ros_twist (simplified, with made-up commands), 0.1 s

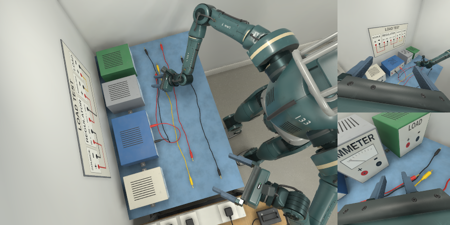R 458 -466 67, 61 -52 -60, -62 -78 4, 42. L 425 100 495, 58 -75 -30, -81 -56 -18, 110. Base. Camera 560 69 1291, -7 -27 -96, -90 43 -5

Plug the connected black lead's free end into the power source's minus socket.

right_twist: {linear: {x: -0.065, y: -0.229, z: -0.018}, angular: {x: -0.07, y: 0.01, z: -0.36}}
right_gripper: {position: 0.042}
left_twist: {linear: {x: 0.000, y: 0.000, z: 0.000}, angular: {x: 0.00, y: 0.00, z: 0.00}}
left_gripper: {position: 0.110}
cmd_vel: {linear: {x: 0.000, y: 0.000}, angular: {z: 0.00}}
